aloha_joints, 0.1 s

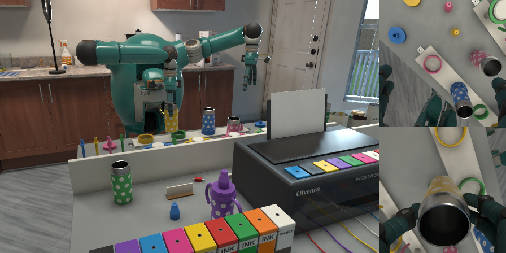R joints 101 34 -75 109 -87 87 115, 363 24 161, 1 1 -100, -94 33 -1, 50, tips 0 -33 145, 12 33 146, -12 33 146. L joints 81 105 -59 117 -71 91 -10, 362 397 250, 0 0 -100, 71 -70 0, 126, tips 0 75 145, 12 -74 147, -12 -74 147. Torso joints 470. Base. Camera 1417 -265 491, -88 31 -35, 33 94 0
[1.413, 1.830, -1.032, 2.041, -1.247, 1.580, -0.183, 1.00, 0.000, 0.075, 0.145, 0.012, -0.074, 0.147, -0.012, -0.074, 0.147, 1.771, 0.591, -1.311, 1.895, -1.522, 1.517, 2.009, 0.39, 0.000, -0.033, 0.145, 0.012, 0.033, 0.146, -0.012, 0.033, 0.146, 0.470, 0.000, 0.000, 0.000]

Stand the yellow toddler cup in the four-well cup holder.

[1.413, 1.830, -1.032, 2.042, -1.249, 1.581, -0.182, 1.00, 0.000, 0.075, 0.145, 0.012, -0.074, 0.147, -0.012, -0.074, 0.147, 1.736, 0.735, -1.287, 2.080, -1.495, 1.521, 2.047, 0.28, 0.000, -0.006, 0.136, 0.012, 0.011, 0.141, -0.012, 0.012, 0.141, 0.470, 0.000, 0.000, 0.000]
